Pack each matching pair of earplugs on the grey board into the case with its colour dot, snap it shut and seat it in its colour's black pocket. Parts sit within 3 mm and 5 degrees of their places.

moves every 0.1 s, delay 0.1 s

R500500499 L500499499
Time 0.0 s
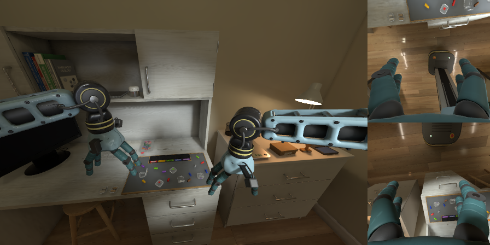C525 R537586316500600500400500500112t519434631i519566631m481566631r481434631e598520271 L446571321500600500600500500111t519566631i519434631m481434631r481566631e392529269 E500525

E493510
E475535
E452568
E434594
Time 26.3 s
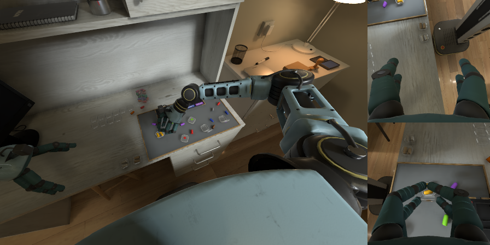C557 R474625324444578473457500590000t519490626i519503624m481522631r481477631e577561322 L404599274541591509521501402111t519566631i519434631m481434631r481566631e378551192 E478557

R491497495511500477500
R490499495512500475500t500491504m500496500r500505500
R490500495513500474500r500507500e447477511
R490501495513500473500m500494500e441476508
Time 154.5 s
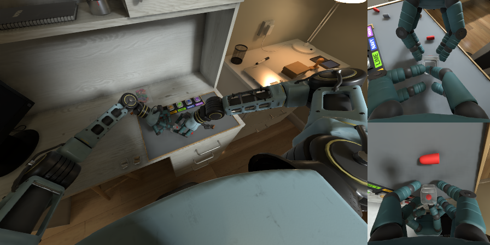C557 R495631327439578508486500401029t519478631i519523631m481524632r481476631e597555311 L484631330574567489486499401000t501500632i519487605m481487606r481512605e413585265 E478557

L505508497
R502499498r500505499 L501509498
R507498497500500498500m500495499r500506499 L499507498
R512498497499500497500
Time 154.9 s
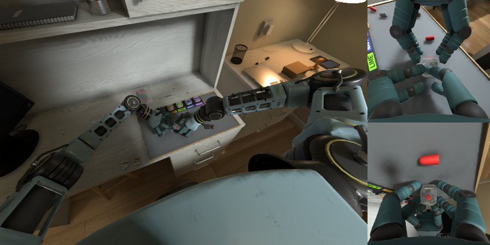C557 R495631327439579508486500401029t519478631i519523631m481524631r481476631e597555310 L485634329574567489486499401000t501500632i519487605m481487606r481512605e415586265 E478557

R515499497499500496500m500494499
R515500497499500496500t500491500i500509500m500503499r500497499
R510500497t500490500i500510500m500506499r500494499
Rm500508499r500493499
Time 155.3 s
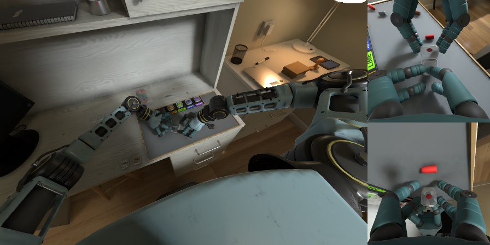C557 R500631327442581507486499401041t519471631i519528631m481526631r481474631e600554308 L485634329574567489486499401000t501500632i519487605m481487606r481512605e414586265 E478557

Rm500507500r500493500
hold
Rm500502501
R500498499500500498500 L499497499
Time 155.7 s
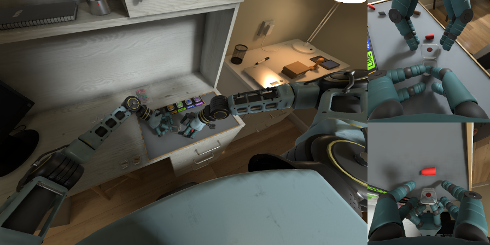C557 R501631326443582507486499401048t519468631i519532631m481532631r481468631e600554308 L485634329574567489486499401000t501500632i519487605m481487606r481512605e414586265 E478557

R501492499499500492500e492492508 L495489500
R501486499499500486500 L490483501
R502482499498499482500 L482482501
R502483498498499483500 L479486502
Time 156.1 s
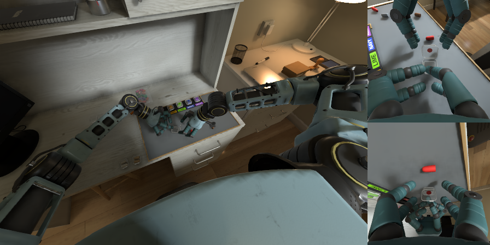C557 R501627327453588506486500401048t519468631i519532631m481533631r481468631e597551311 L482630330574567490486500401000t501500632i519487605m481487606r481512605e412585265 E478557

R501489498499500488500 L483492501
L492496500500500500500
R500498499500500498500
hold
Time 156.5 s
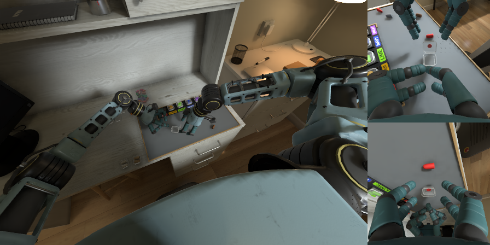C557 R502625326463593505486500401048t519468631i519532631m481533631r481468631e594549313 L478628330574567490486500401000t501500632i519487605m481487606r481512605e410584264 E478557

hold
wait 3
L499499498
hold
hold
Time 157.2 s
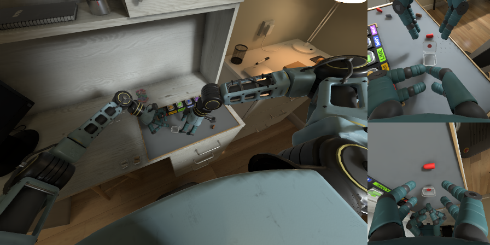C557 R502625326462593505487500401048t519468631i519532631m481533631r481468631e594549313 L478628330573567490486500401000t501500632i519487605m481487606r481512605e410584264 E478557

L499500499
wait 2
R502499497498509497500t500502500i500498500m500497500r500502500 L495489500
R504498494496520493500t500512500i500488500m500488500r500512500 L489477500
R507497491493533489500m500488500 L482464501
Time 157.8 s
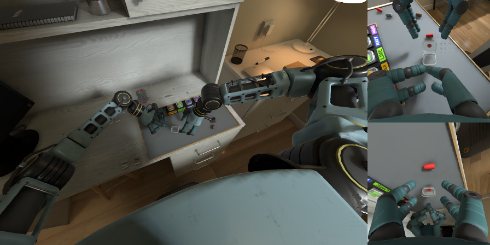C557 R503625326464593506482499402046t519469631i519532631m481532631r481468631e594549314 L477627330573567490486499401000t501500632i519487605m481487606r481512605e409583264 E478557

R509496490490543486500t500512500i500488500m500488500r500512500 L479457502
R509496490487549486500t500504499i500495499m500493498r500506499e480494513 L477453502e491488502
R509496491485551487500t500513495i500481493m500480492r500520493e481494512 L475452501e486480501
R507497493482552490500t500504499i500495499m500494499r500505499e485496509 L471455496500499501500e481480496
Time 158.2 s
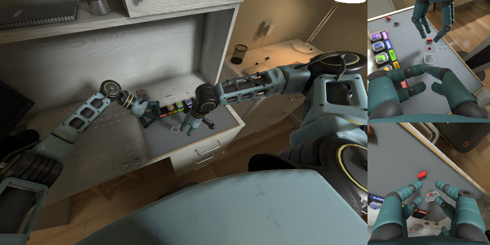C557 R506624323482598507436494423021t519482631i519519630m481519631r481481631e588547317 L470612331573567490487500401000t501500632i519487605m481487606r481512605e404578264 E478557

R506498494481552492500t500510497i500485495m500485495r500515495 L467460488500498503500
R504499495480550496500t500498502i500502502m500502502r500499502 L460472473500496505500
R504501496482545498500t500495502i500507503m500508503r500493503 L453484460500494507500
R506509497487531500500 L449494450500493509500
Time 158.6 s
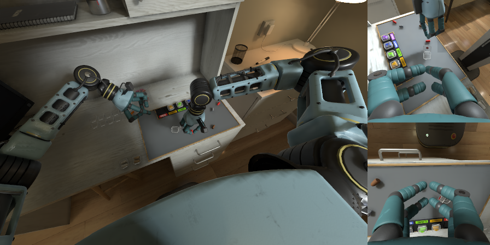C557 R508623321490599492404489476004t519489629i519509628m481508628r481492628e587548318 L458600326571570493490500400000t501500632i519487605m481487606r481512605e393572256 E478557

R507515498493517500500 L448498447500492510500
R506514498 L448499446500492510500
R504508499 L448499446499492510500
L448500446499492510500
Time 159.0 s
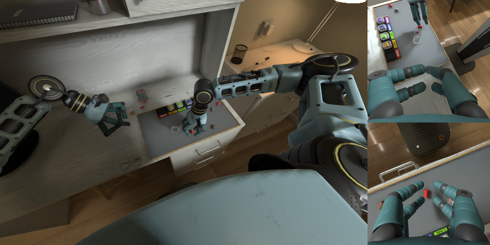C557 R510627321488598485401488498018t519483631i519517631m481517631r481483631e589550317 L440599309563578501501501400000t501500632i519487605m481487606r481512605e380568234 E478557

L448500446498492510500
L448499447498492510500
L448499447498492510500
L450499449497493510500
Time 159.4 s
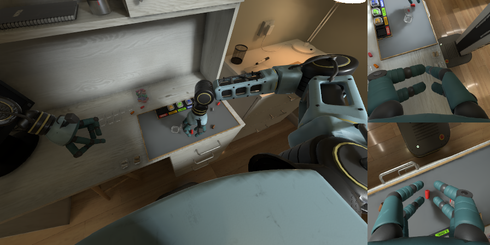C557 R511628321488598485401488498018t519483631i519517631m481517631r481483631e589550317 L424599294554584506510501400000t501500632i519487605m481487606r481512605e376562217 E478557

L454500452497493509500
L463500461497494508500
L473500471498496506500
L484500483
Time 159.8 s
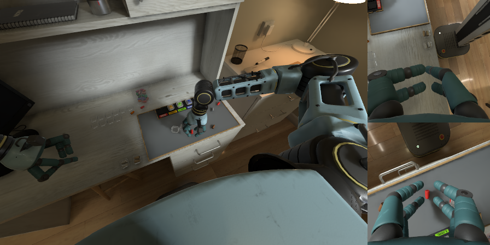C557 R511628321488598486401488498018t519483631i519517631m481517631r481483631e589550318 L407599277543590509519500402000t501500632i519487605m481487606r481512605e378547195 E478557

hold
hold
hold
hold
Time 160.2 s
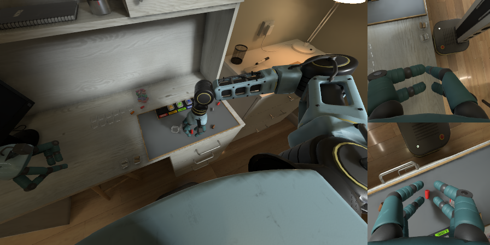C557 R511628321488598486401488498018t519483631i519517631m481517631r481483631e589550317 L404599274541591508520500402000t501500632i519487605m481487606r481512605e378546193 E478557

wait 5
R501505499 L502499499
R501511499500501500500
R501515499
R501515499500502500500t500504500i500496500m500496500r500505500
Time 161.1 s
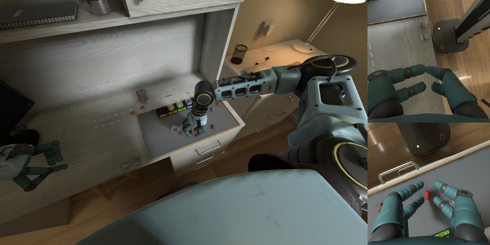C557 R511629321488598486401488498018t519483631i519517631m481517631r481483631e589551318 L404599274541591508520500402000t501500632i519487605m481487606r481512605e378546193 E478557

R501511499
Rt500504500i500496500m500495500r500505500
Rt500504500i500496500m500495500r500505500
Rt500504500i500496500r500503500
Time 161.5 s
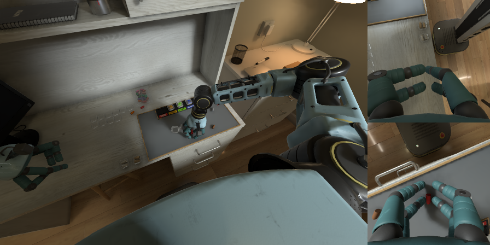C557 R511633321488598486401488500010t519487631i519514631m481513631r481487631e588553318 L404599274541591508520500402000t501500632i519487605m481487606r481512605e378546193 E478557

Rt500505498i500491497m500491497r500509496
Rt500512495i500481491m500480491r500520490
Rt500515492i500476487m500475486r500526486
R501498499t500511495i500483491m500480489r500521489
